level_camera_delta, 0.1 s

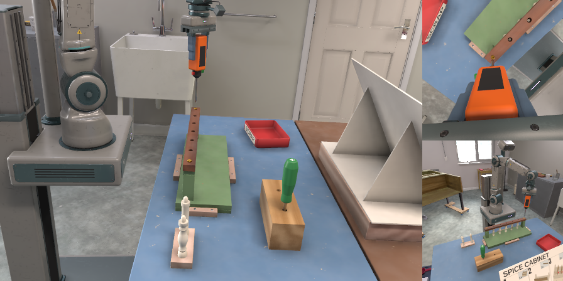R -29 256 1231, 0 100 0, -66 0 -75, 42. Base. Camera 563, 2 41 91, 100 -5 0

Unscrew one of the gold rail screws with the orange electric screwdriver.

R500512499500500500490 B500500500
